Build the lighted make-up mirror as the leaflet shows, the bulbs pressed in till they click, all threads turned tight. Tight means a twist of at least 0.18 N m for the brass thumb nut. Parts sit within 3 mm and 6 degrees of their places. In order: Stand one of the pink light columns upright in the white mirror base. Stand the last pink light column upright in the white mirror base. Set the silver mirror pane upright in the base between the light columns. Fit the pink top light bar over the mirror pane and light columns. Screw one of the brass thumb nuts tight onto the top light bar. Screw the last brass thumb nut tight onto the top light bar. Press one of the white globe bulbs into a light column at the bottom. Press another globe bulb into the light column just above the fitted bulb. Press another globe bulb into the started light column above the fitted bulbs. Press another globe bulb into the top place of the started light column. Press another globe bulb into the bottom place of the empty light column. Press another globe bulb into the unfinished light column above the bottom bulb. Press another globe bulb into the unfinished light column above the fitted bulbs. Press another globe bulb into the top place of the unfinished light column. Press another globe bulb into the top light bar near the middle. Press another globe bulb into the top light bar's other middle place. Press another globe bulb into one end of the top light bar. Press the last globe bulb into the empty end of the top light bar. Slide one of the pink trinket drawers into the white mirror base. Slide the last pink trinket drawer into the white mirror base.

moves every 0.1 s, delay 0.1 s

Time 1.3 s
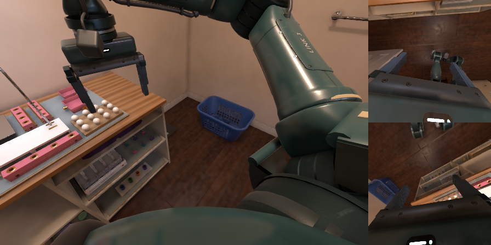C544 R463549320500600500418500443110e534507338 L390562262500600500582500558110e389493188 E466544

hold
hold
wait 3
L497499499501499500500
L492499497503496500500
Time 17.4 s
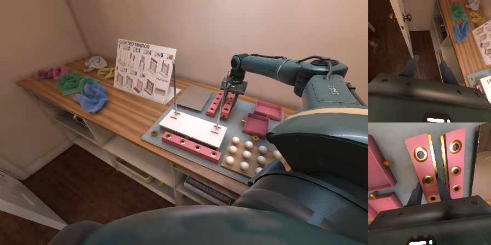C544 R557611404500600500410500543035e584542335 L381532281454571553576500565054e374538202 E465544

R462459476e504486497 Le499500500
R459460475500500500500e500490500
R460458475501500499500e497489501
R462455477504500498500
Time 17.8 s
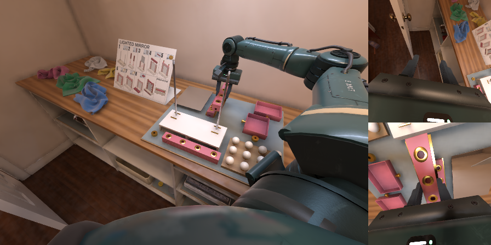C544 R542593394500600501410500544035e587536333 L381532281454571553576500565054e374538202 E465544

R464453480507501497500
R467450485514502493500
R470448489521503490500
R472446493527504488500
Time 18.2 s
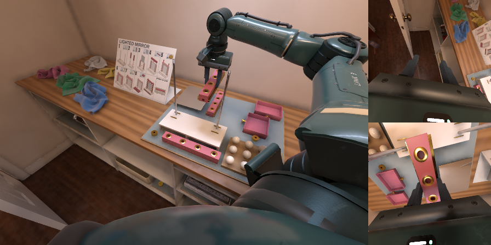C544 R527572386507599513411500545035e583530335 L381531281454571553576500565054e374538202 E465544

R474446495530504488500
R472445497531504488500e468471508
R469445498530503488500e463457503
R464446497530503488500e457447496
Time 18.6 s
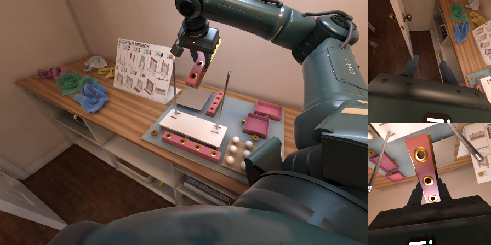C544 R515548383525581553413494549035e572520339 L381531281454571553576500565054e374538202 E465544

R461449495528503489500e452444488
R460454494525502491500e450447482
R462461495522501493500e453456478
R476478500516500495500e468476485
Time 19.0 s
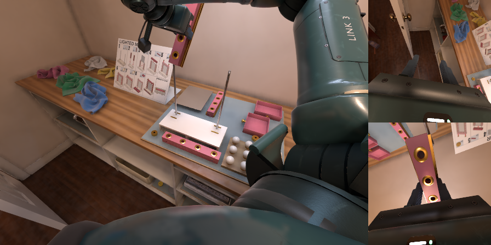C544 R498526381538547580414487549035e552497334 L381531281454571553576500565054e374538202 E465544

R492496505510500496500
R500503505
hold
hold
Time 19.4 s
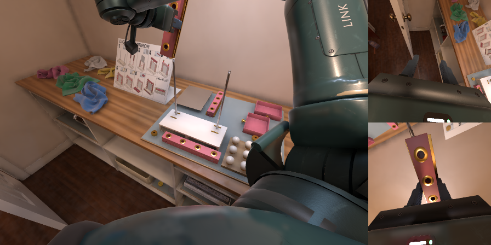C544 R492521382541530586413484547035e543491330 L381531281454571553576500565054e374538202 E465544

hold
hold
R507500505501500500500
R513500510501501500500
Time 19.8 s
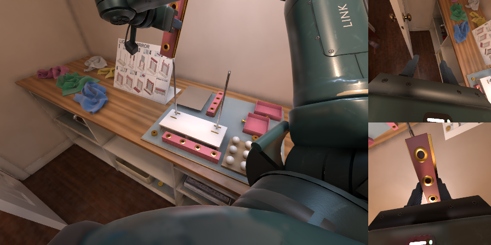C544 R492521382541530586413484547035e543491330 L381531281454571553576500565054e374538202 E465544

R516502511
R514504509
R506508504
R499512499
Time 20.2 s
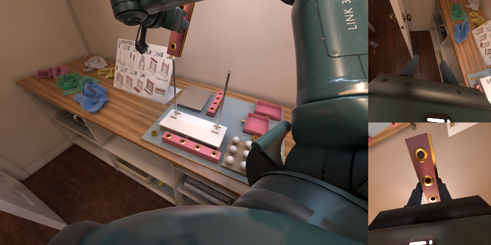C544 R498522386542530586414484548035e549493331 L381531281454571553576500565054e374538202 E465544

R497510498e496500501
R498506499
R498504499
R497504499
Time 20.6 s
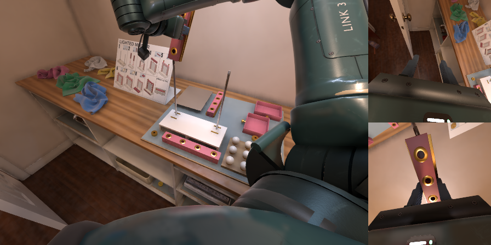C544 R497525386542529586414483548035e548494332 L381531281454571553576500565054e373538202 E465544

R496504499
R496504498
R494503497
R493503497499499500500
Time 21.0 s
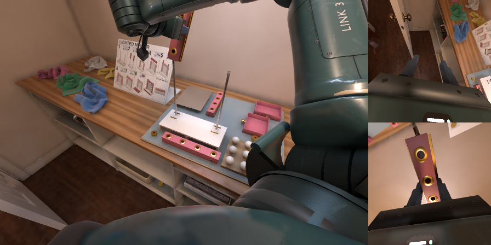C544 R497525386542528586414484548035e547494332 L381531281454571553576500565054e373538202 E465544

R492502496503500494500
R488499493508500488500
R486500491510500486500
R486501492510499486500e472497495
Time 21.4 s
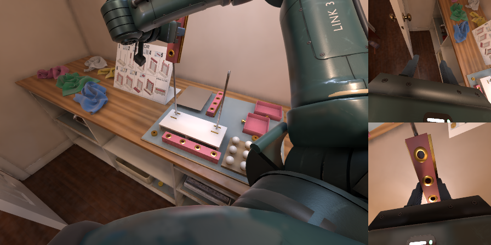C544 R493526383544520587412490547035e541493332 L381531281454571553576500565054e373538202 E465544

R487502492510499486500e471495492
R488503492509500487500e470494489
R493504496505500492500e481497492
R499504500501500499500e495499498
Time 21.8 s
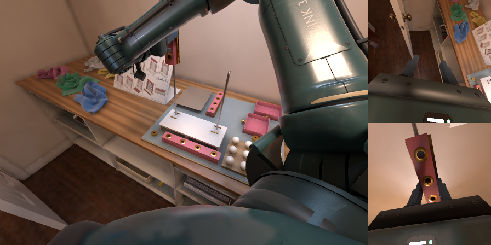C544 R488527380546496589411503546035e528491328 L381531281454571553576500565054e374538202 E465544

hold
hold
hold
hold
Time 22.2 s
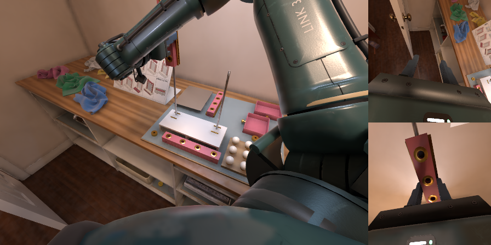C544 R488528380546495589411503546035e527491328 L381531281454571553576500565054e374538202 E465544

R501506502499499502500
R503513503498499503500
R503520503499500503500
R503525502499500502500
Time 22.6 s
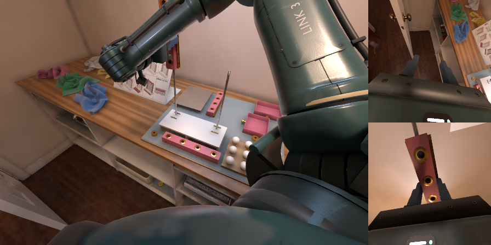C544 R489532381546498589411502546036e528493329 L381531281454571553576500565054e374538202 E465544

R502534502
R501542501500500501500e487522510
R501548501e483525509
R500549501e483528509
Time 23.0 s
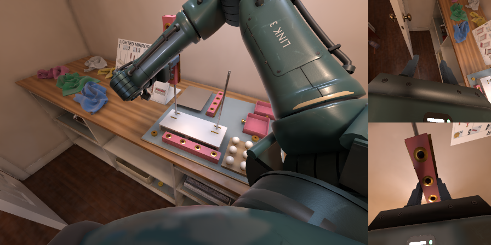C544 R489548381546499589411500546036e525500333 L381531281454571553576500565054e374538202 E465544

R500549501e485531509
R500549501e486533508
R500550501e485534506
R500548501e486534504
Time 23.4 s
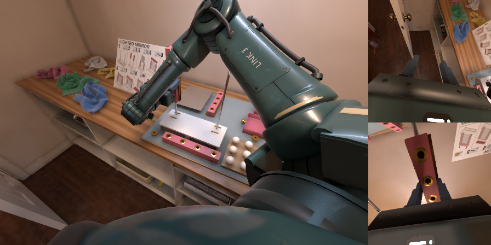C544 R490569381546499589411500546035e517514337 L381531281454571553576500565054e374538202 E465544

R500543501e488531502
R500536501
R501526502499500500500
R501517502
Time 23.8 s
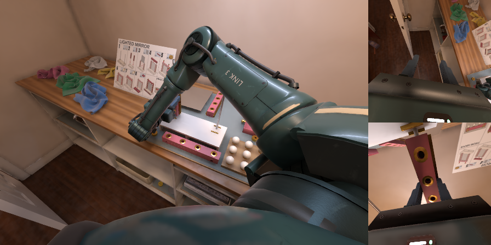C544 R489587381546499589411500546036e512528338 L381531281454571553576500565054e374538202 E465544

R500508502
hold
R501504502
hold
R501504502499500500515
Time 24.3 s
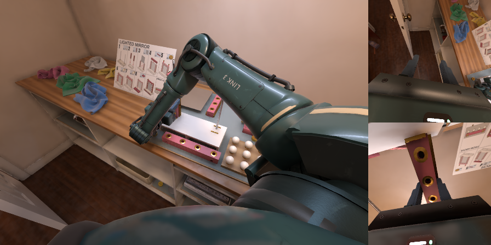C544 R489589381546499589411500546035e511531338 L381531281454571553576500565054e374538202 E465544

hold
hold
hold
R499499499
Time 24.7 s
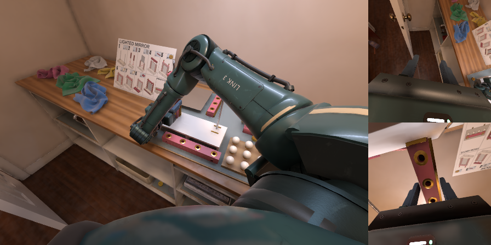C544 R490590381546499589411501546050e511532338 L381531281454571553576500565054e374538202 E465544

R494499490
R488499481499500499503e485496492
R479494479493499494500e480487488
R470487485486497488500e481482487
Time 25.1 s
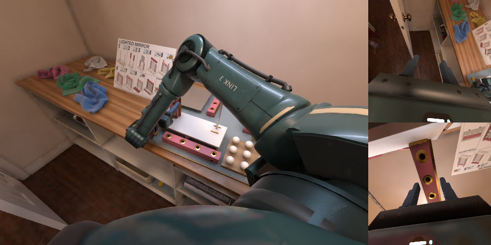C544 R486590376545500589411503545054e508531337 L381531281454571553576500565054e374538202 E465544

R468482498480496482500
R469479511476495478500
R471477516474494477500
R473476516474493477500
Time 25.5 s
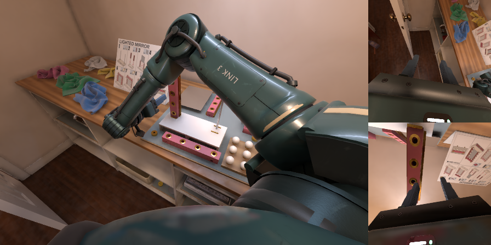C544 R472581376542516589415541533053e503522332 L381531281454571553576500565054e374538202 E465544

R476476515475492477500
R479476515475490477500
R483476514475488477500e508488500
R487477513475486478500e511493504
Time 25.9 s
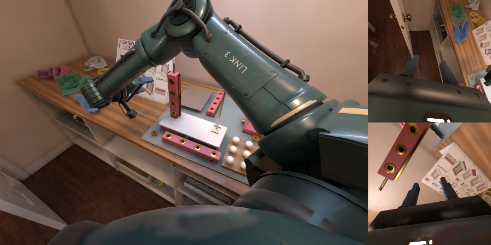C544 R462571383540535585434575501053e504513330 L381531281454571553576500565054e374538202 E465544

R491478513475485479500e512494505
R494478513476484479500e510493503
R497479512477482479500e509491501
R500481512477480480500e510490501
